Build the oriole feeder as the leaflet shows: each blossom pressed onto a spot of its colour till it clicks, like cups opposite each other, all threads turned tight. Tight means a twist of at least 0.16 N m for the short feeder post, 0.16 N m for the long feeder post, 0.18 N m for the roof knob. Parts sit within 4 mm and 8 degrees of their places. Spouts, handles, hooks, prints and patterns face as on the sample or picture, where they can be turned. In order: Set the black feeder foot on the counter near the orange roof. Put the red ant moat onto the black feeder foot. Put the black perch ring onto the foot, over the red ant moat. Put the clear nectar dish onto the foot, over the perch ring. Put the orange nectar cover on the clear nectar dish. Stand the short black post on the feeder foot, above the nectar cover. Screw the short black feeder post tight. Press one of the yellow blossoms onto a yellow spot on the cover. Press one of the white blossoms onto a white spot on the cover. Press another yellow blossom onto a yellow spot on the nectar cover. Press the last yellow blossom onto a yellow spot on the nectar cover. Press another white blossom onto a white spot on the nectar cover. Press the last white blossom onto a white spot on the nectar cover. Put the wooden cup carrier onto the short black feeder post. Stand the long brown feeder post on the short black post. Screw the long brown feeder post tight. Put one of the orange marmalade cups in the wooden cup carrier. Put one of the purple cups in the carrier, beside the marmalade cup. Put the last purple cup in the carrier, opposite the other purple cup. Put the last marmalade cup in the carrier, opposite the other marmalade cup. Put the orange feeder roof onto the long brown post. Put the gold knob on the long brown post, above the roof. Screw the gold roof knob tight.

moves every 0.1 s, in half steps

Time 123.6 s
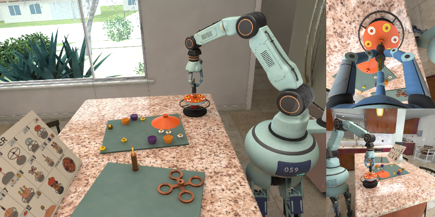C524 R539617592500600502546502411018t500482645i515508645m486508644e594529529

R504520505
R502518501502500499500
R502512499
R500508500
R500508500
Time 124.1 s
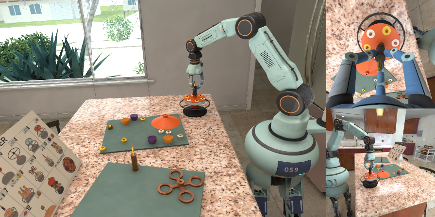C524 R540621593500600503546502411018t500482645i515508645m486508644e594530530

R500506500i484491491m514490492
hold
hold
R498504499498544501500t500510495i486493492m513492492
R498502499498586501500t500509496i487493493m512493493
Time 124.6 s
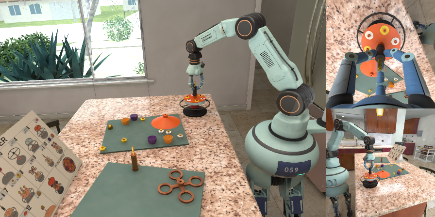C524 R540622593501600502526502403018t500482645i515508644m486508644e594530530

R498502499500602500500t500508496i488494493m510493494
R498502499500604500500t500508497i489494495m510494495
R496502501500606500500i490495495m509494495
R496502501500606500500
R498502501501606502500
